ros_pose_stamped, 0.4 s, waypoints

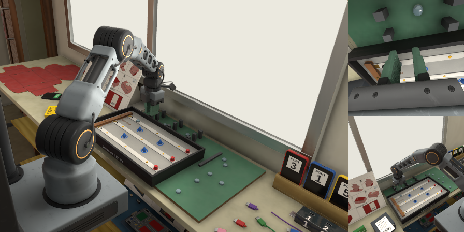R 549 236 90, 1 0 -100, 0 -100 0, 25. Base. Camera -227 -667 698, 63 62 -47, 72 -69 6
pose: {position: {x: 0.5493, y: 0.2357, z: 0.0897}, orientation: {x: -1.000, y: -0.002, z: -0.003, w: 0.002}}
gripper: {position: 0.0246}
base: {forward: 0.0000, left: 0.0000, turn_left: 0.000}

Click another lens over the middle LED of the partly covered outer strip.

pose: {position: {x: 0.6032, y: 0.2049, z: 0.0782}, orientation: {x: -1.000, y: -0.006, z: -0.006, w: 0.000}}
